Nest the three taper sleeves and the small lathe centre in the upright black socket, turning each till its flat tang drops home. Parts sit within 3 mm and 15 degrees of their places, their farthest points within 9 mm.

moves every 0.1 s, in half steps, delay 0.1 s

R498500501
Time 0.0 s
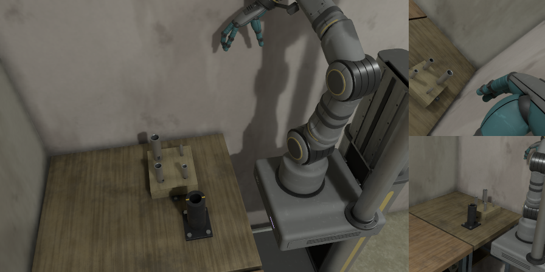C546 R526631462500600500401500483081t513490603i518589604m503590605e578616403

R490506498500502500500t500506501i500494501m500494500
R478516493500504500500t500511501i500489501m500488500
R455532483500510500500t500511501i500488501m500488500
R433550474500514500500t500505500i500496500m500494500
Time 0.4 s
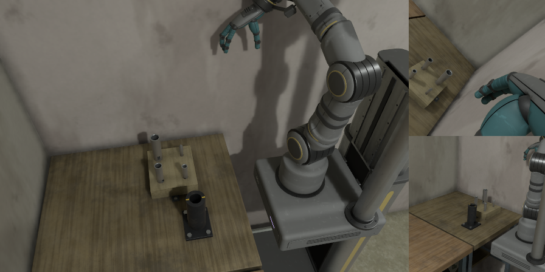C546 R523634461500600500401500486068t513499605i518579606m503580605e579616402

R416564467500518500500t500504500i500496500m500495500
R407572464500520500500i500499500m500499500
R405574463500522500500t500510501i500494501m500497500
R404574462500522500500t500502500i500500499m500499500e491504487
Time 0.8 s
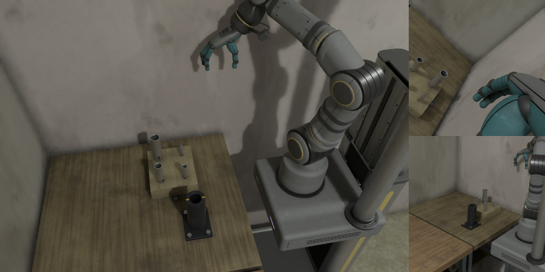C546 R507646454500600500400500499060t513503605i518576606m503576605e579617398

R404574462500522500500t500508500i500495500m500497500e485500492
R404574462501522502500t500498499i500501499m500499500e480498501
R402574463501522502500e477494512
R403574464501522502500e470492520
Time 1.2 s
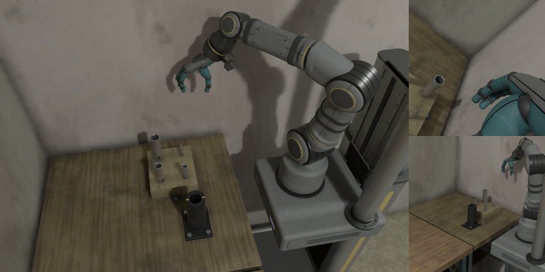C546 R489660447501600500401501513055t513506604i518574605m503574605e576617398

R403576464500522500500
R405576463500522500500
R413568466499520503500
R425558471499516503500
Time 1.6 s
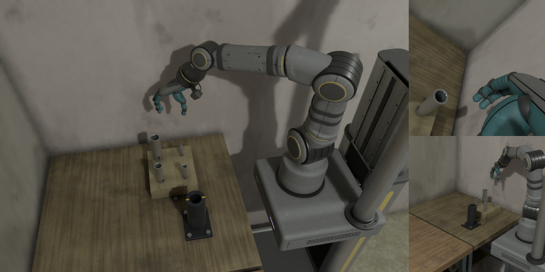C546 R472675440502600500404502527058t513504604i518575605m503574605e568615406

R438552476501514502500
R447540480499512503500
R456532484500510504500
R468522490
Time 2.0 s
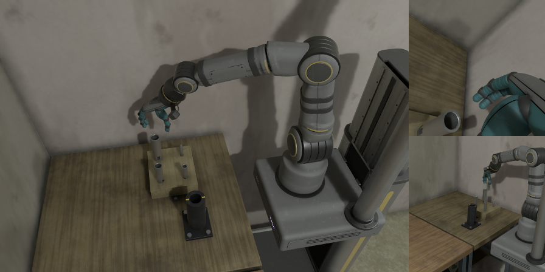C546 R462683436501600500406501534058t513504604i518575605m503574605e562615422

R482514496
hold
hold
hold
R503508501t500506500i500494500m500495500
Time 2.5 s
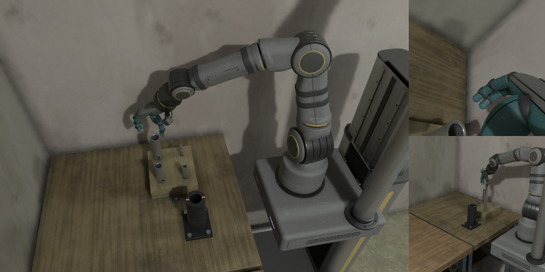C546 R459685435500600500406500535058t513504604i518575605m503574605e560616426

R505520502
R508532503t500506500i500494500m500495500
R508540503t500505500i500494500m500495500
R506540504t500505500i500495500m500495500
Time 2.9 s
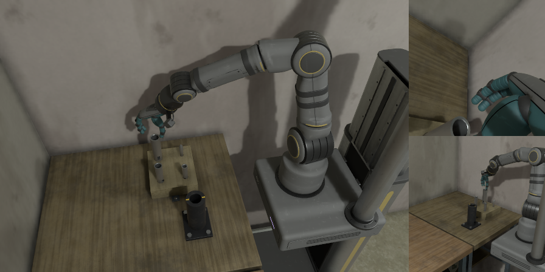C546 R461689436500600500406500535047t513510604i518569605m504570605e560616426

R501532502i500495500m500495500
R498518501t500504500i500495500m500495500
Rt500504500i500496500m500495500
Rt500504500i500496500m500495500
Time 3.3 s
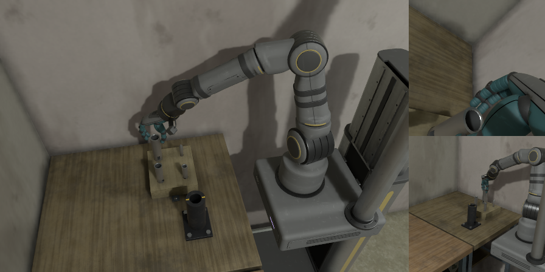C546 R461694436500600500406500535036t513515604i518563605m504564605e558616428

Ri500496500m500495500
Rt500504500i500496500m500495500
Ri500496500m500495500
Rt500504500i500496500m500495500
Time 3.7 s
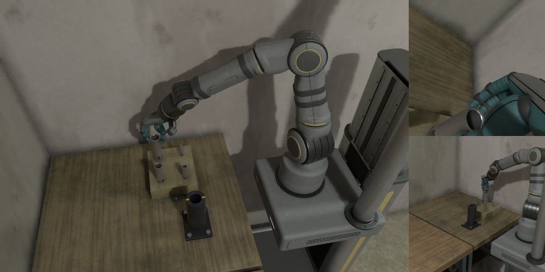C546 R461694436500600500406500535027t513518604i518558605m504558605e558616428

Rt500499500i500501500m500497500
Rt500506499i500497499m500498499
Rt501514497i500493498m500496498
Rt501518496i500490498m500495498
Rt501514497i500492498
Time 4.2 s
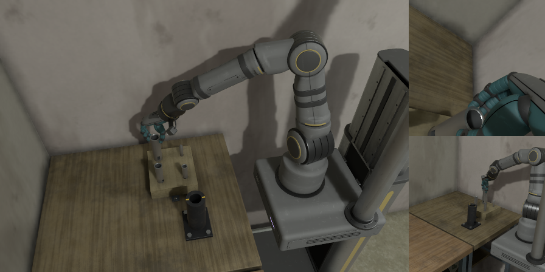C546 R461694436500600500406500535023t513520604i518556605m503556605e558616428

Rt501514497i499491498m500494498
R500492500500498500500t501514496
R498480501500492500500
R498464501500486500500t501515496i499490497
R498450501500478500500t501517495i500489496m501493497
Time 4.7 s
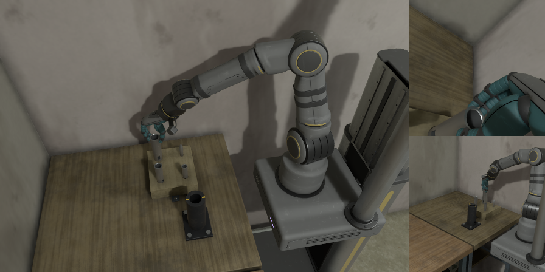C546 R461692436500600500405500532023t513520604i518556605m503556605e560616427

R501438497500474500500t501519494i500487496m501492497
R505432493500472500500e524496494
R508428485500468500500t501520494e528498510
R513424477500464500500e531504534
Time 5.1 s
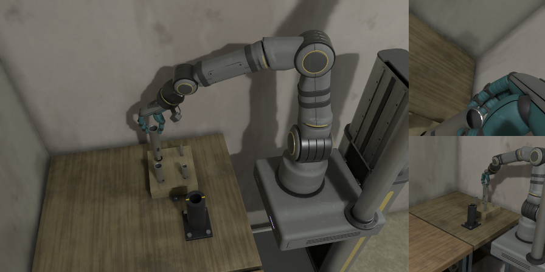C546 R462681435500600500401500516023t513521604i519556605m503556605e564615426

R518424470498460501500e533508551
R523428466500460500500e530512554
R526436459500460500500e525514553
R529444451499458498500e518514547
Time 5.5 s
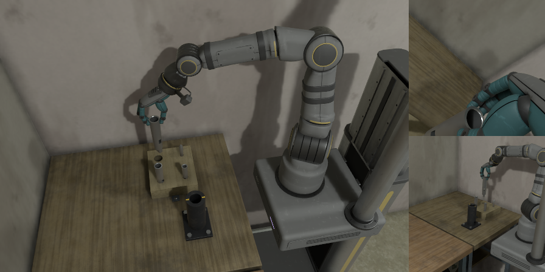C546 R465668429500600500400500491023t512521604i519556605m504556605e570617436

R532454448499458498500
R533462442499458498500
R537472436500460500500
R540480432500460500500
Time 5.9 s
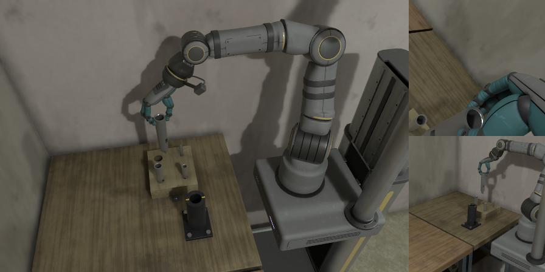C546 R471660419500600500407500464023t512521604i519556605m504556605e572620443

R541488432500460500500
R542492429497460499500t503520494
R543496426499462498500
R543496426499462498500e495506512
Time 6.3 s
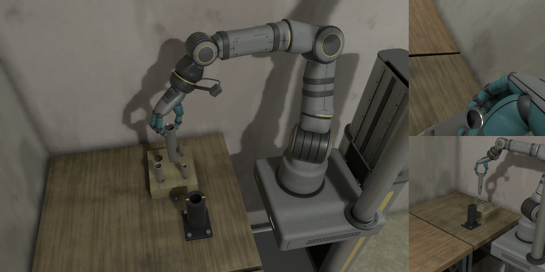C546 R479658405500600500419500442023t513521604i519556605m504556605e572622448

R543498426500462500500e491506509
R543498426500462500500e487506509
R540502432500462500500e482506509
R536506439499464498500e481504507
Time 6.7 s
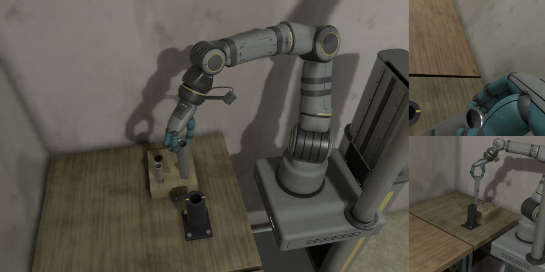C546 R488658391500600501436500423023t513521604i519556605m504555605e570623449

R527510452497472499500
R520512465499482498500
R512510480
R506508490
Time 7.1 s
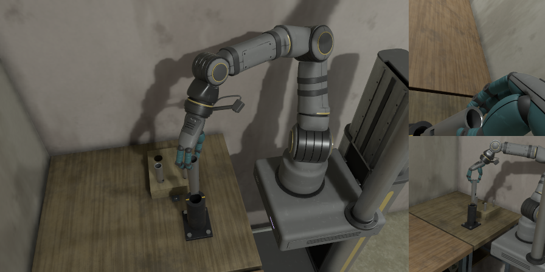C546 R493660383500600500450500414023t513521604i519556605m504555605e568623450

R503504496498500501500
hold
R498498501
hold
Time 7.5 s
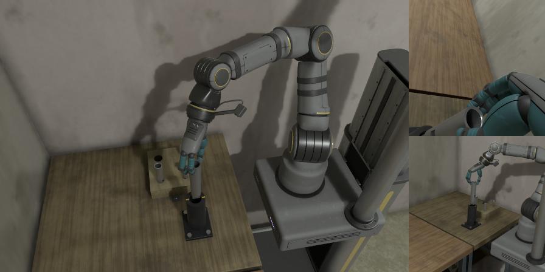C546 R494661382500600500450500413023t513521604i519556605m504555605e568624450

hold
hold
R496500502
R495504503
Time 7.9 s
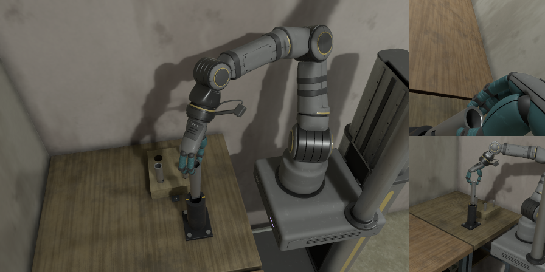C546 R493661382500600500450500413023t513521604i519556605m504555605e568624450

R495514503
R496526502
R498540501
R500554500
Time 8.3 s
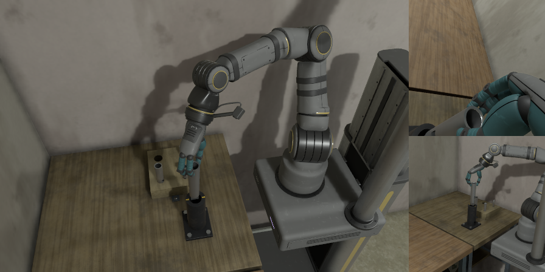C546 R493665382500600500450500414023t513521604i519556605m504555605e567624451

R500570500500502500500
R500580500e499498498
R501582502500502500500
R501574502500502500500
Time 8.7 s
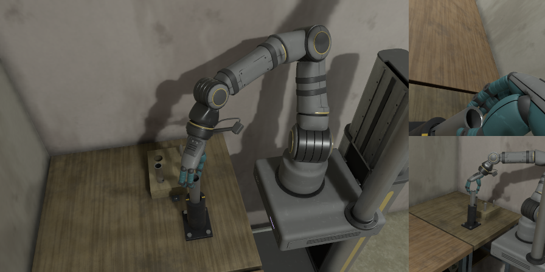C546 R493679382500600500449500414023t513521604i519556605m504555605e567624451

R500556500500502500500
R500538500
R498526501
R498520501
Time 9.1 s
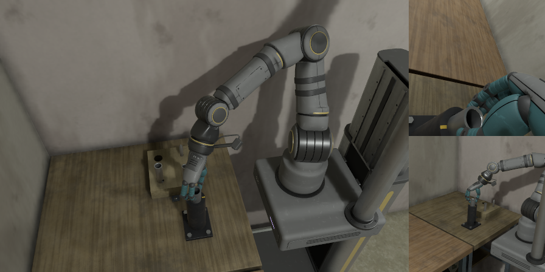C546 R493690382500600500448500414023t513521604i519556605m504555605e565624451

R498512501
hold
hold
hold
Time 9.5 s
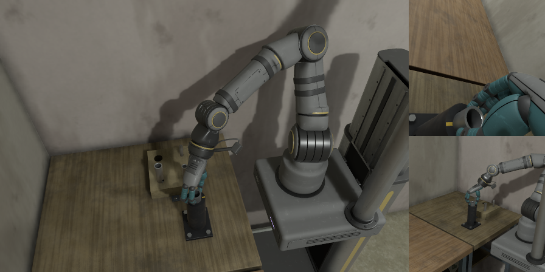C546 R493692382500600500448500414024t513520604i519556605m503556606e565624451

Rt501510498i499494499m500496499
Rt500499500i500499500m500499500
R498498501i500501500m500501500
R498496501t500499500i500502500m500502500
R500484500t500499500i500502500m500503500
R496468502500502500500t500498500i500503500m500503500
R487458514500508500500t500492500i500509500m500509500
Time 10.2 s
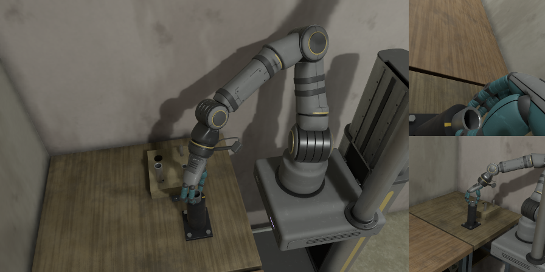C546 R493689382500600500448500415029t513518605i519559605m503559606e566624451

R475456526500516500500t500492500i499510500m500510500
R461470542500524500500i499507500
R453486553500532500500t500498500
R445498560500536500500
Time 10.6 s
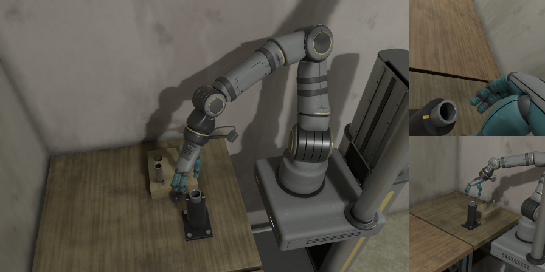C546 R487683389500600500436500423045t513510605i518568605m503568606e568623450

R446502561500538500500
R445510560500538500500
R447518559502538499500
R448526556502536499500e488482459
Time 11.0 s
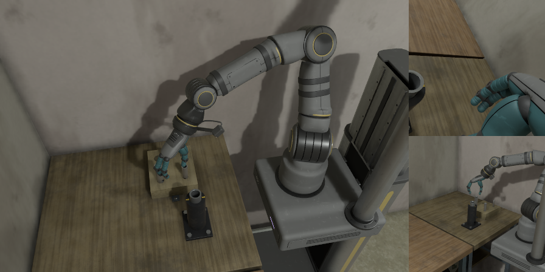C546 R477685400501600500419500441045t513511605i518568605m503568606e567621445

R451532554501536502500
R454536551501536502500
R457538547500534500500
R466530535500526500500
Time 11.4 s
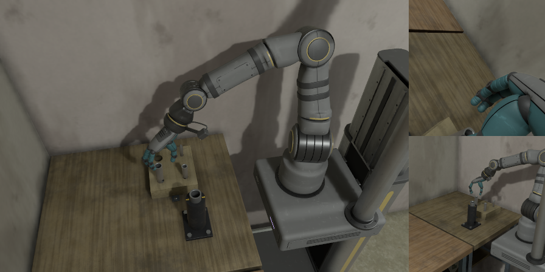C546 R468691410501600500408500461045t513511605i518568605m503568606e563618438

R477518525501518502500
R489508513
hold
hold
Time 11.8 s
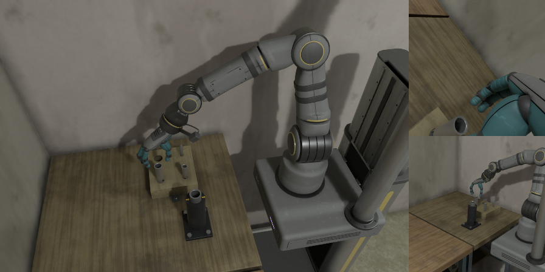C546 R465694413500600500405500468045t513511605i518568605m503568606e561618436

R498500501
hold
hold
R500512500t500506500i500495500m500494500
R500526500
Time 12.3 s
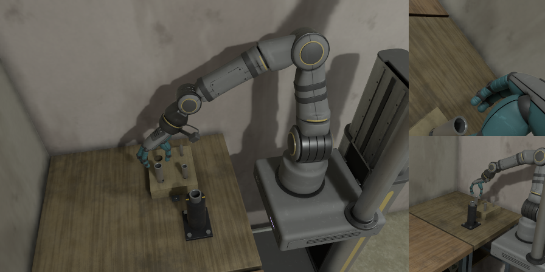C546 R465694413500600500405500468044t513511605i518567605m503568606e561618436

R500534500i500495500
R498532501t499505500i500495500m500494500
R498522501t499504500i500494500m500494500
Rt500504500i500494500m500494500
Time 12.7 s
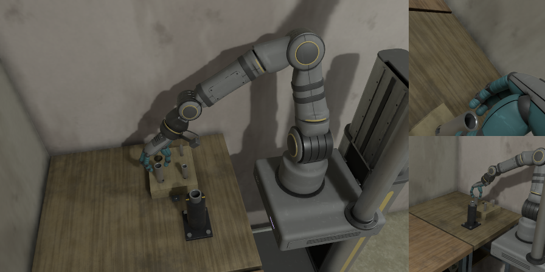C546 R465700413500600500405500468030t513518605i518560606m503560606e558619437

Rt500505500i500494500m500494500
Rt500505500i500494500m500494500
Rt500505500i500494500m500494500
R500500500t500505500i500494500m500494500
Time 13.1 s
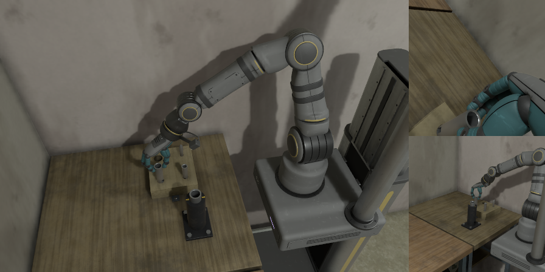C546 R465700413500600500405500468019t513522605i518554606m503553606e558619437

Rt500500499i500499499m500493499
Rt500507498i500496498m500498498
Rt501513497i500493498m500498498
hold
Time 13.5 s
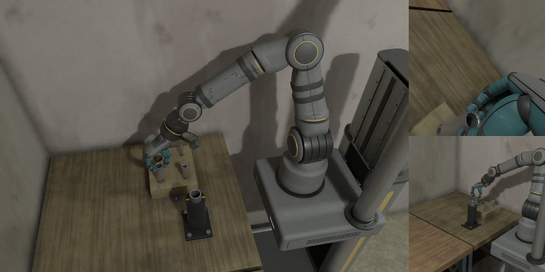C546 R465701413500600500405500468017t513522605i518552605m503551605e558619437

R500498500t501512497
R498490501499496498500i499493497m500496498
R498478501499492498500i499492497
R498458501500486500500
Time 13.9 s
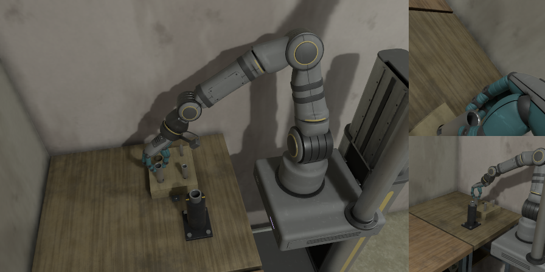C546 R465699413500600500406500466016t513523605i518552605m503551605e558619438

R500444500500482500500
R504432495500478500500t501512497m501496499
R510426488500474500500t502514496i499491497
R517422480500470500500i499490497
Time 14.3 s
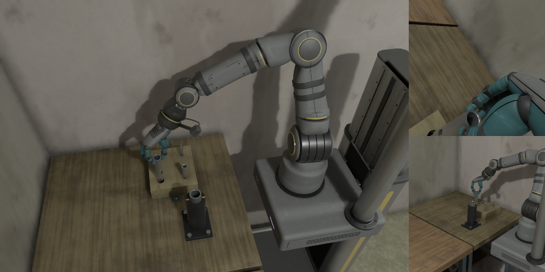C546 R466687412500600500411500454016t512523605i518552605m503552605e562620442

R523418475500468500500m500495498
R527420470500468500500
R531422464500466500500
R535430459499464498500
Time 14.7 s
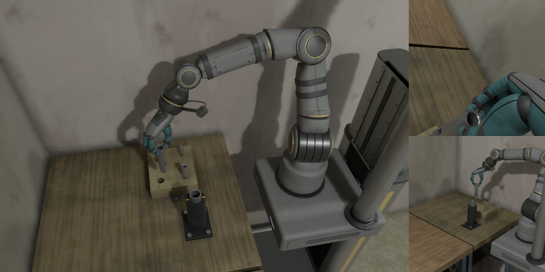C546 R471672407500600500423500436016t513523605i518552606m503551605e565621446

R538438456499464498500
R543450449499464498500
R548460444500464500500
R552470439500464500500
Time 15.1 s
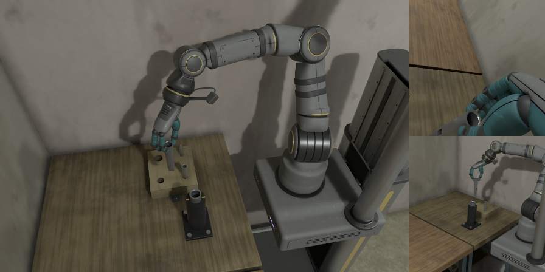C546 R479662397500600500440500420016t513523605i518552606m503551605e565623448

R554480439500466500500
R550492440499468498500
R547502447499470498500
R537508458499478498500
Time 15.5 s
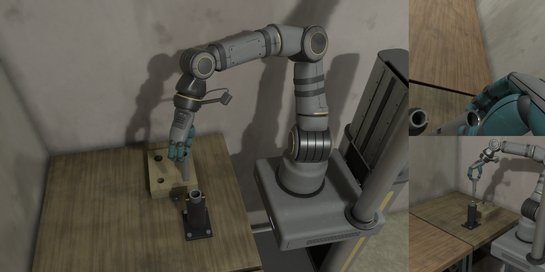C546 R489660386500600500459500409016t513523605i518552606m503551605e564624450

R526510471498488501500
R515510481
R506508490500498500500
hold
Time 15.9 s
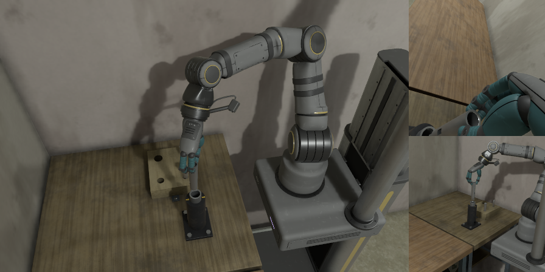C546 R493662382500600500464500407016t513523605i518552606m503551605e564624451

hold
hold
hold
hold
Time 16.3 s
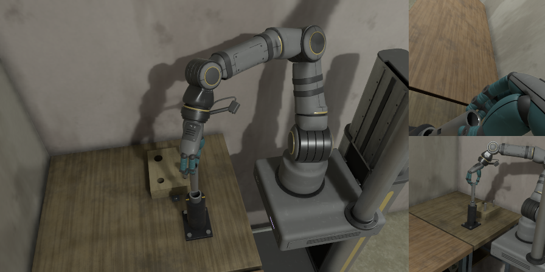C546 R493662382500600500464500407016t513523605i518552606m503551605e564624451

R500512500
R502526499
R502544499499502498500
R500554500499506498500e508500503
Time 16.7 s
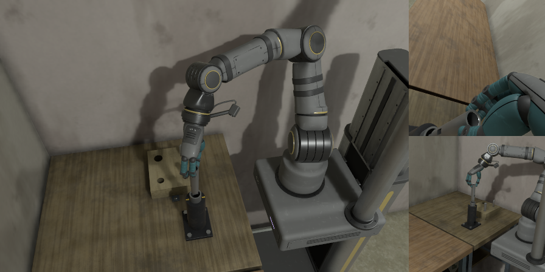C546 R493667382500600500464500407016t513523605i518552606m503551605e564625452

R499568503497512499500e512498501
R497578504498516501500
R497570504498514501500
R499556503500508500500
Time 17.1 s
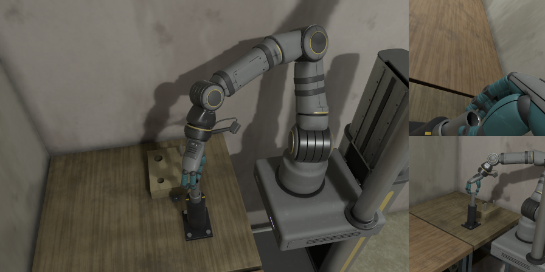C546 R493681382500600499456499410016t513523605i518552606m503551605e565624452

R499540503
R500530500
hold
R500506500
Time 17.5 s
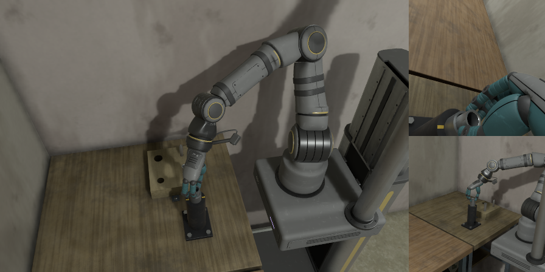C546 R493687382500600499455499411016t513523605i518552606m503551605e564625452

hold
R498500501
hold
Rt501507498i499495498m500498499
Rt500501500i500499500m500499500
R498498501t500499500i500501500m500501500
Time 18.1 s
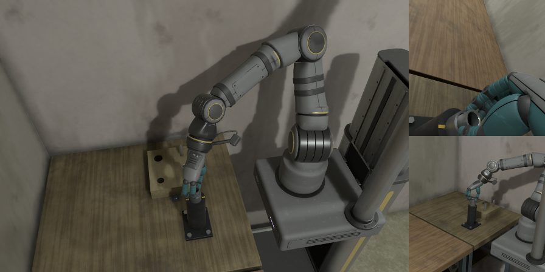C546 R493687382500600499455499411016t513523605i518552605m503551605e564625452

Rt500499500i500502500m500502500
R498490501t500498500i500502500m500503500
R500476500t500498500i500503500m500503500
R497464511500506500500t500492500i500509500m500510500
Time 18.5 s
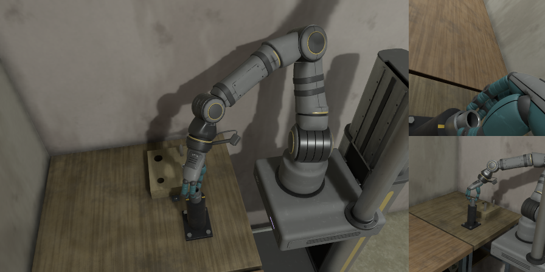C546 R493686382500600499455499411021t512521605i518555606m503554606e565625452

R491458527500512500500t500491500i500511500m500511500
R486466548500522500500t500494500i500508500
R481480564500528500500m501505500
R479496574500534500500
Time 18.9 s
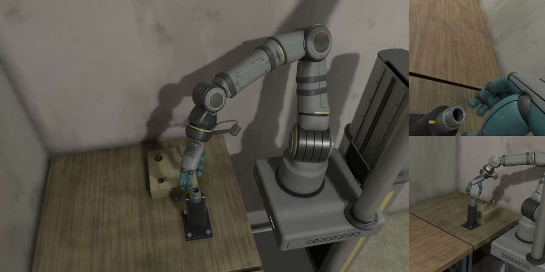C546 R492679388500600499447499415039t512513605i518565606m503564606e570625453

R479510574500536500500
R482522570502538499500e536494486
R483536563502538499500e530490480
R483546558502536499500e522488477
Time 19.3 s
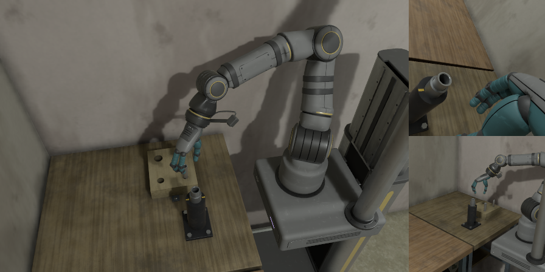C546 R488681402500600499428499430040t512513605i518565606m504566606e577624451

R484556553502536499500
R485560550500534500500
R486560548501534502500
R489550539501528502500
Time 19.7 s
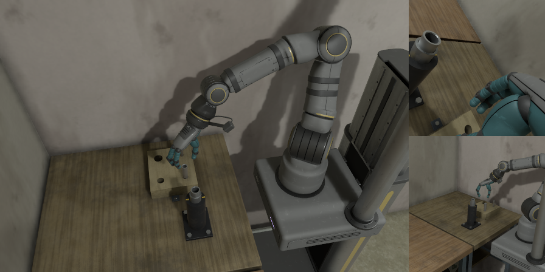C546 R485692411500600499414500448040t512513605i518565606m504566606e578622447

R491536527502522499500
R495522516502512499500
hold
R497502504
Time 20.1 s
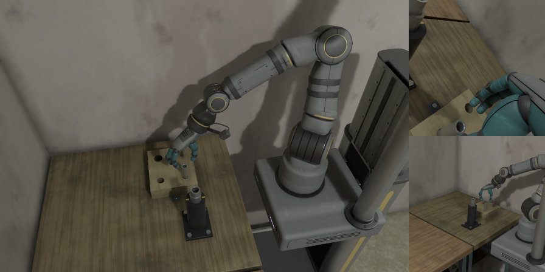C546 R484698416500600500408500460040t512513605i518565606m504566606e577620444

R498500501500500500500
hold
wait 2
R498512501t500507500i500493500m500494500
R498526501
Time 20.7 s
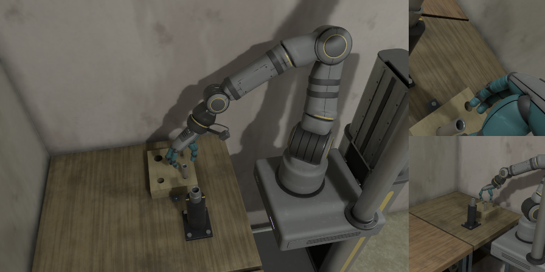C546 R484699417500600500408500460038t512514605i518564606m504565606e577620444

R497536499t500507500
R497534499t500506500i500493500m500494500
R498522501t500505500i500493500m500494500
Rt500505500i500493500m500494500
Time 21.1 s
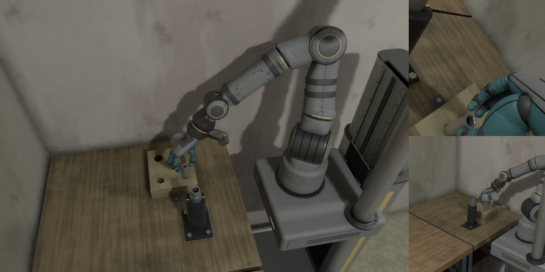C546 R484705417500600500408500460021t513522605i518555606m504557606e574620444

R500502500t500505500i500493500m500494500
Rt500505500i500493500m500494500
Rt500501499i500496499m500494499
Ri499498499m500494500
